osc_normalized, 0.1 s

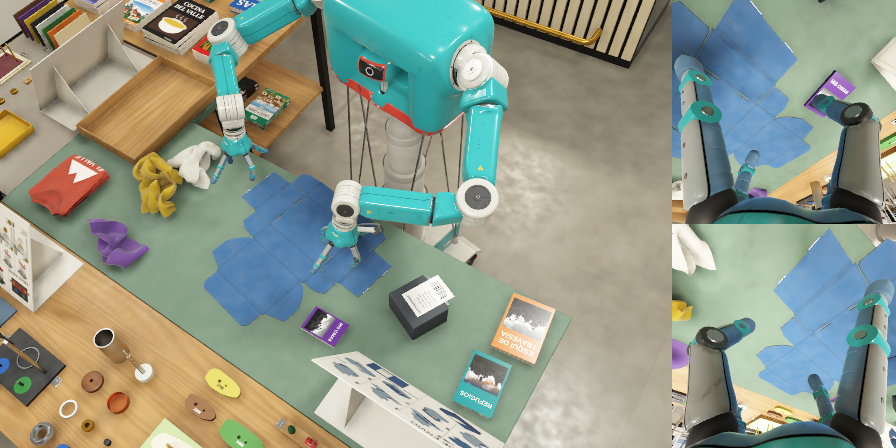R 497 -189 171, 16 6 -98, -1 100 6, 87, tips 0 -48 123, 94 0 110, 0 52 123, -94 0 110. L 501 229 172, 17 -7 -98, -1 100 -7, 86, tips 0 48 123, 94 0 110, 0 -52 123, -94 0 110. Base. Camera 995 893 1501, -34 -46 -82, -72 69 -8

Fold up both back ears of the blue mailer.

[0.010, 0.007, -0.054, 0.009, 0.018, 0.002, -0.20, 0.000, 0.019, -0.006, 0.000, 0.000, 0.000, 0.000, -0.018, 0.000, 0.000, 0.000, 0.000, 0.008, -0.011, -0.064, -0.018, 0.023, -0.002, -0.22, 0.000, -0.021, -0.006, 0.000, 0.000, 0.000, 0.000, 0.000, 0.000, 0.000, 0.000, 0.000, 0.000, 0.000, 0.000]
